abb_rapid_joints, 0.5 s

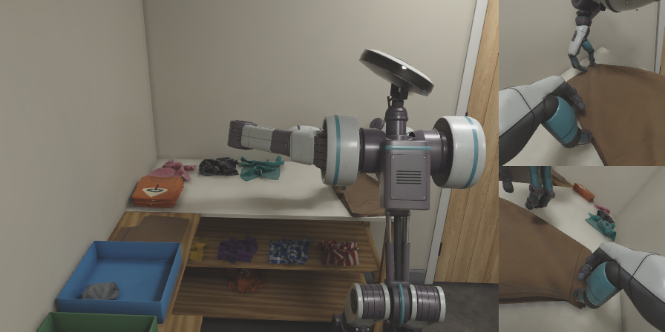R joints 86 15 -50 54 83 -79 -68, 868 -13 825, 1 1 -100, -5 100 1, 20, tips 22 39 152, 30 79 154, 6 80 154. L joints 105 46 -99 129 34 -80 92, 607 79 872, 1 -1 -100, -100 0 -1, 50, tips 21 -23 153, 30 -93 154, 6 -94 154. Torso joints 446. Base. Camera -1354 394 1815, 91 6 -41, 6 -100 0
T_ROB_R: MoveAbsJ [86.2,14.7,-49.6,54.3,82.6,-79.4,-67.7], vmax, fine, tool0;
T_ROB_R: g_MoveTo 19.9;
T_ROB_R: Set_thumb [21.7,38.9,152.3];
T_ROB_R: Set_index [29.8,78.6,154.0];
T_ROB_R: Set_middle [5.9,79.8,154.0];
T_ROB_L: MoveAbsJ [104.6,46.0,-99.4,129.3,33.8,-80.4,91.9], vmax, fine, tool0;
T_ROB_L: g_MoveTo 50.4;
T_ROB_L: Set_thumb [21.0,-22.6,153.2];
T_ROB_L: Set_index [30.0,-93.1,154.3];
T_ROB_L: Set_middle [5.7,-93.7,154.3];
Set_torso [445.8];
Set_base [0.0,0.0,0.0];

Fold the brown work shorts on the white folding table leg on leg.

T_ROB_R: MoveAbsJ [86.2,14.6,-49.6,54.1,82.5,-79.4,-67.8], vmax, fine, tool0;
T_ROB_R: g_MoveTo 41.4;
T_ROB_R: Set_thumb [21.4,25.8,153.3];
T_ROB_R: Set_index [29.8,88.8,154.3];
T_ROB_R: Set_middle [5.9,87.8,154.0];
T_ROB_L: Set_thumb [20.7,-22.5,153.2];
T_ROB_L: Set_index [30.0,-92.4,154.3];
